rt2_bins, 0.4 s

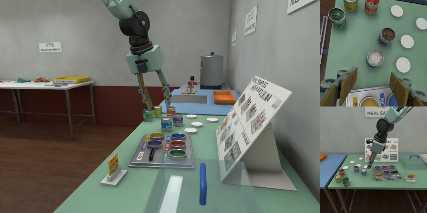R 758 397 1004, 31 19 -93, 79 -59 14, 74. Base. Camera 493 -476 1205, 29 93 -23, 95 -30 -2

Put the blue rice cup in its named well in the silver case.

0 155 152 117 145 139 74 148 128 128 128
